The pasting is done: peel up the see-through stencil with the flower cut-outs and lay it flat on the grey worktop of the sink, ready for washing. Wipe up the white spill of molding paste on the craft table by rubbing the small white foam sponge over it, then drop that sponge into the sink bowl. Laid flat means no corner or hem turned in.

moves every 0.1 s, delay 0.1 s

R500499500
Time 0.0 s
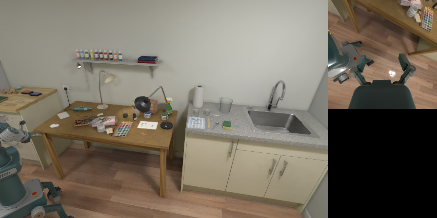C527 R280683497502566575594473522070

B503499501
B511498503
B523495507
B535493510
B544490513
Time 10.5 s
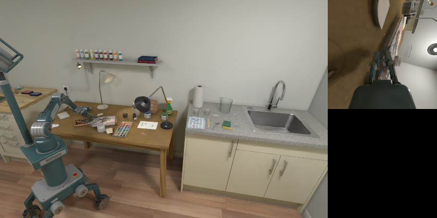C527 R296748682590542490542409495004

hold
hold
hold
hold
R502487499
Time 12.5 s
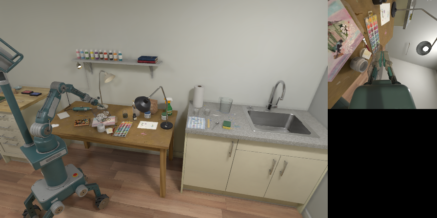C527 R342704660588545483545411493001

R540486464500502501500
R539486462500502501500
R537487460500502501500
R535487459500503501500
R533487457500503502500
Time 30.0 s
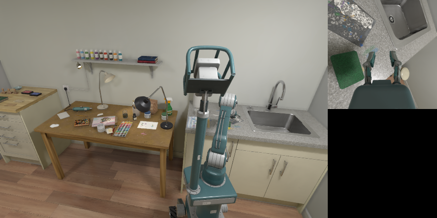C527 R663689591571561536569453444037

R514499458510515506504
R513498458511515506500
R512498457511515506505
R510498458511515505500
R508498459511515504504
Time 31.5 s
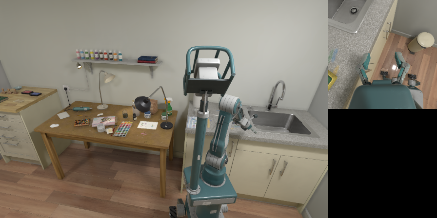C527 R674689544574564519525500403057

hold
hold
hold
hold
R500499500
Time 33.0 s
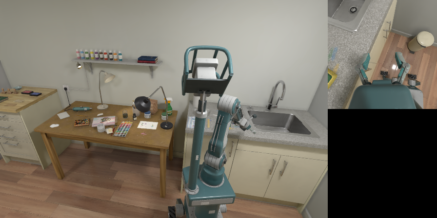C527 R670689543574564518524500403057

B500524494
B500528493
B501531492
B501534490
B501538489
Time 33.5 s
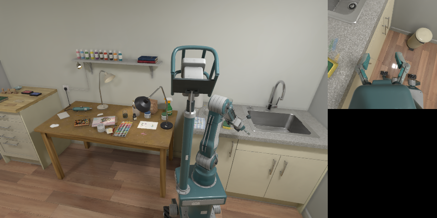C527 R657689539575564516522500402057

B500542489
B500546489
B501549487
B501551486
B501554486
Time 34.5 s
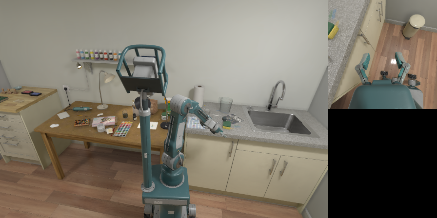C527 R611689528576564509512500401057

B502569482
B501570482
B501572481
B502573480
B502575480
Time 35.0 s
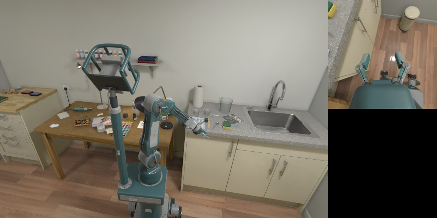C527 R574689523577564503504500400057

B502575480
B501576480
B502577480
B502577480
B502577480
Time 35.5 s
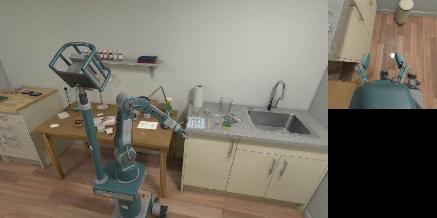C527 R541689521577564498497500400057

B501577480
B501577480
B502576480
B502576480
B502575480
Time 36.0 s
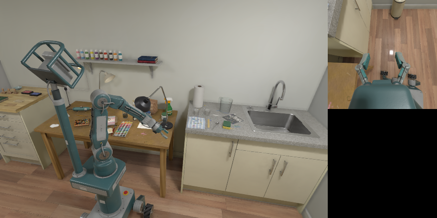C527 R501689522576564492489500401057

B502573480
B502572481
B501570482
B501569482
B501567482
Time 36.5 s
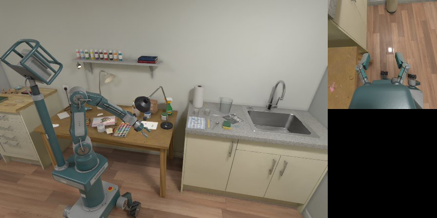C527 R467689525575564486482500402057

B502565483
B501562484
B501560484
B501557485
B501554486
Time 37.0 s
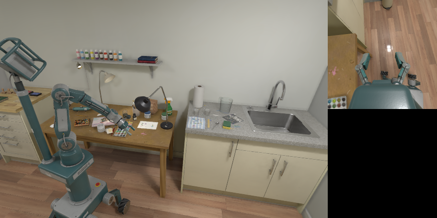C527 R437689529575564482476500403057

B501551486
B501548487
B501545488
B501542489
B500539490
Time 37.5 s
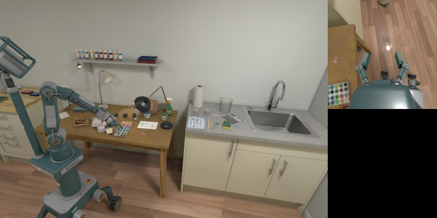C527 R417689534574564478472500404057

B500535491
B500531492
B501527493
B500523494
B500520494
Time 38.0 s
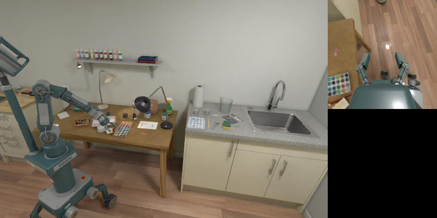C527 R401689538573564476469500405057

B500516495
B500512497
B500508498
hold
hold
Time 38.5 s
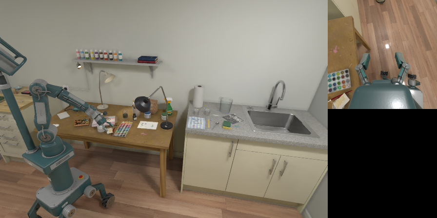C527 R396689539573564475468500405057

hold
R503500512500498500500
R504500526500496500500
R506500540500494500500
R507501548501492501500
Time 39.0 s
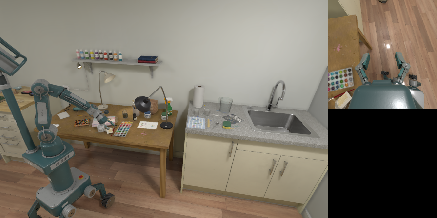C527 R398689549574564479473500404057

R506502553501491501500
R503502554500491500500
R500503554500491500500
R498504554501492500500
R495505553501492501500
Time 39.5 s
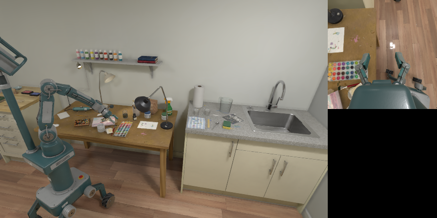C527 R399691578576565491488500401057

R492506553500492501500
R490507552500492500500
R488507552501492500500
R485507551501492501500
R483508550500492501500
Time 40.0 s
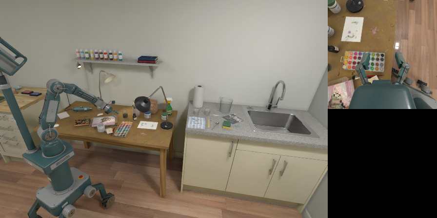C527 R392696606575566502502500400057

R481510549500492500500
R479510548501492500500
R476510547501492500500
R474510546500493501500
R473511544500493501500
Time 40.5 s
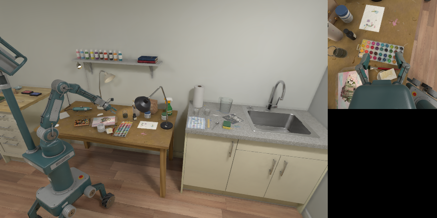C527 R379702632574566512516500401057

R472512543501493500500
R470513542501493500500
R468513541500492501500
R466513539500493501500
R465514538500493500500
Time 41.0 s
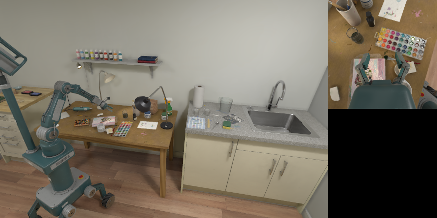C527 R362710655571567521528500404057

R464514536500493500500
R463514534500493501500
R461515533501493501500
R460516532501494501500
R459516530500494500500
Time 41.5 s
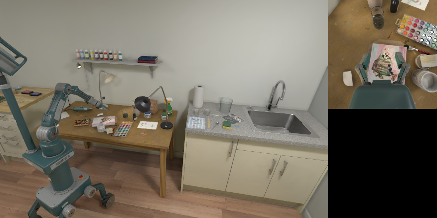C527 R343718672568567529539500408057

R459515529500493500500
R458516527500493501500
R457516525500494501500
R457516524500494500500
R459515522500494500500
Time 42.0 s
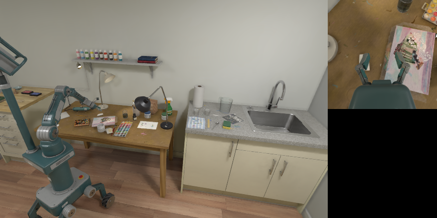C527 R317728688564568536550500413057

R467513517500495501500
R476509511501497501500
R488503505
R496500501500499500500
hold
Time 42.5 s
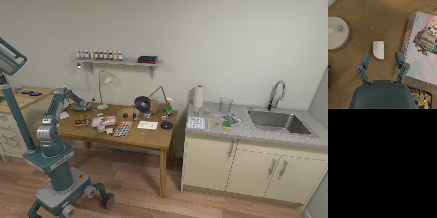C527 R306733693562568539554500416057

hold
hold
hold
R501497498
hold
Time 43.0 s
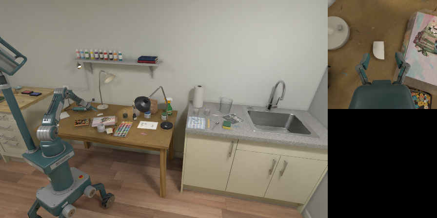C527 R306733693561568540554500416057

hold
R501498499
hold
hold
R503508503
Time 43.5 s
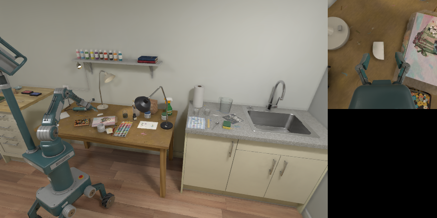C527 R306733693561568540554500416057

R507519509500501500500
R510529513
R510531514
R508530511501500500500
R507524507
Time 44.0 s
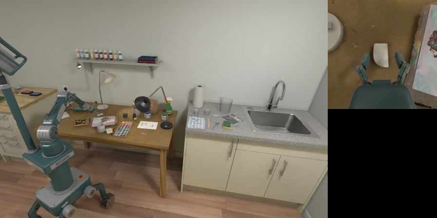C527 R311747700562568539553500415057

R505518503
R503513501
R501506500500500500500
hold
R501504498499500500497
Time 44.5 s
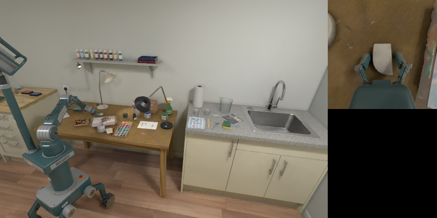C527 R312752701562568539553500415058

hold
hold
hold
R501497498499501500490
R501492498499501500490
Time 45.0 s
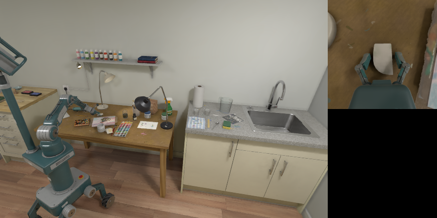C527 R311752701562568539553500415050

R502493498500500500481
hold
hold
hold
R500498499500500500497
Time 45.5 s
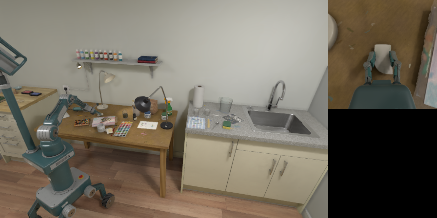C527 R312751701562568539553500415032

hold
R500491499
R500479499
R495468496500499500500
R485464491500498500500
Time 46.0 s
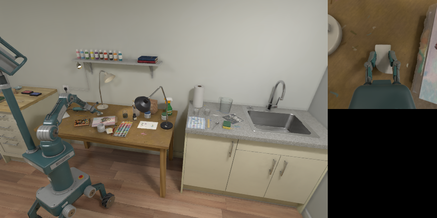C527 R311744701562568539553500415029

R473469485500497500500
R461483479500495500500
R454494474500493500500
R452498472500493500500
R454498471500493500500
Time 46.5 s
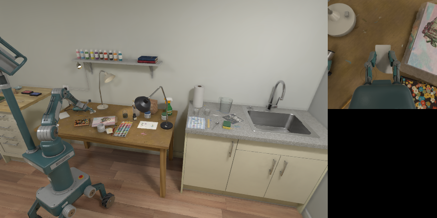C527 R291736689558568545562500421029

R455498469500493501500
R456498466500493501500
R458498465500493500500
R460499463499493500500
R462499461499492500500
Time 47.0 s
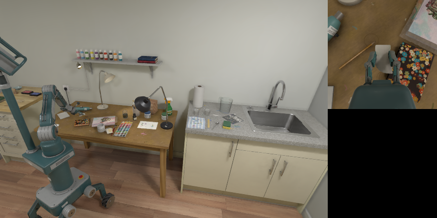C527 R268736671551568552572500430029

R463498459500492500500
R465498457500492500500
R468499455500492501500
R471499454500492501500
R473499453500491500500
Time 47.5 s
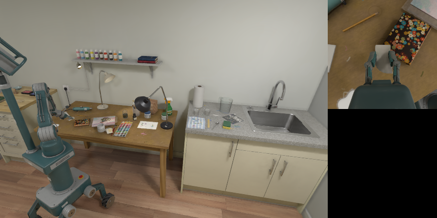C527 R250736647542568560581500442029

R476498453500491500500
R480499458500493500500
R486499467499494500500
R492499479499496500500
R497499490
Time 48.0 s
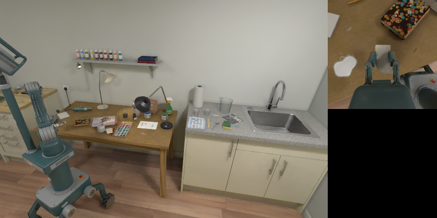C527 R241736628535568564588500453029

hold
R500498500
hold
R496501504
R488506511
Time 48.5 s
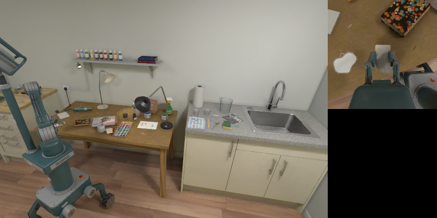C527 R240736628535568564588500453029

R478512519
R469516526
R468519527
R473520523
R481519516
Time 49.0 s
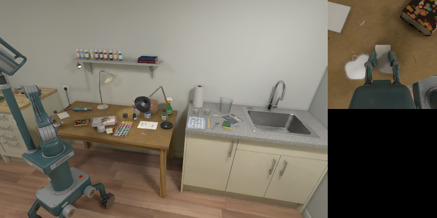C527 R225745640535568564588499452029

R488516508
R491510502
R490503501
R489499501
R489499501
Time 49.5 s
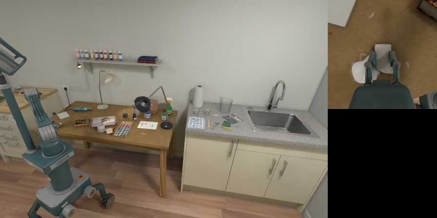C527 R219751643535568564588500453029

R489499501
R488499501
R488498501
R489498501
R489498502
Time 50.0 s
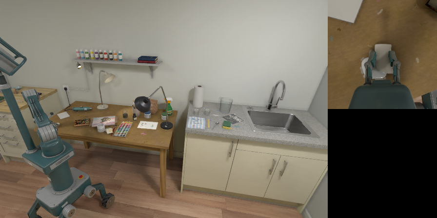C527 R212751644535568564588500453029

R488499502
R488498501
R488498501
R488498502
R489499501
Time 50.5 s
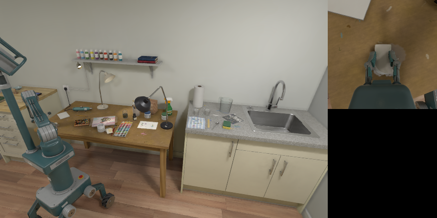C527 R206751645535569564588500453029

R489499501
R488499500
R488498497
R489498492
R492498488
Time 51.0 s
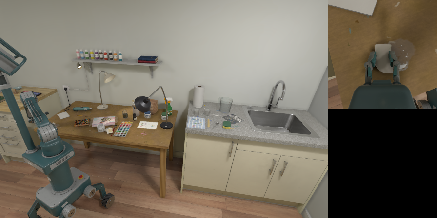C527 R199751644535569564588500453029

R496498484
R502498483
R507498485
R512499489
R516499493
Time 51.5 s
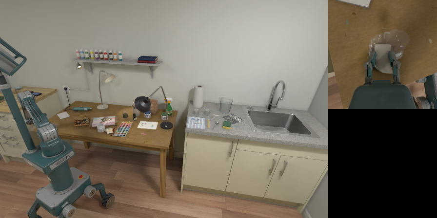C527 R201751636534568564588500453029

R517498496
R517498497
R517499497
R518499496
R517498496
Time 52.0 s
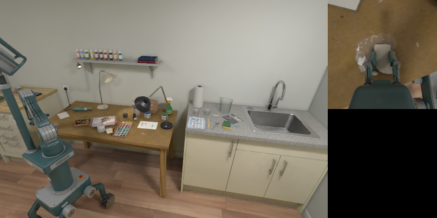C527 R209751635534568564588500453029

R517498496
R517499496
R517499497
R517498497
R517498496
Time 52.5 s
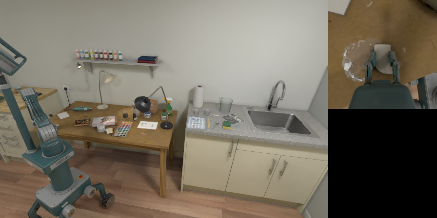C527 R219751634534568564588500453029

R513499497
R506499498
hold
hold
hold
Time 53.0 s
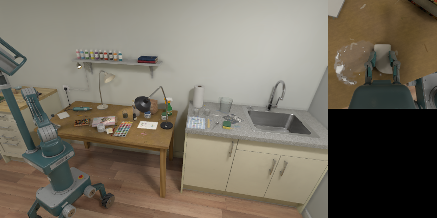C527 R222751633535568564588500453029

hold
hold
R501499500
hold
hold
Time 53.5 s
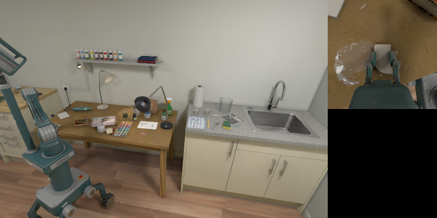C527 R222751633535568564588500453029

hold
R492498494
R484498490
R478499492
R477499497
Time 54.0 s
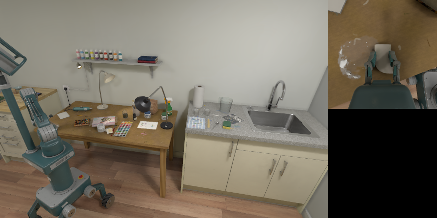C527 R216751631535568564588500453029

R475499501
R474499503
R475498504
R475498504
R475499504
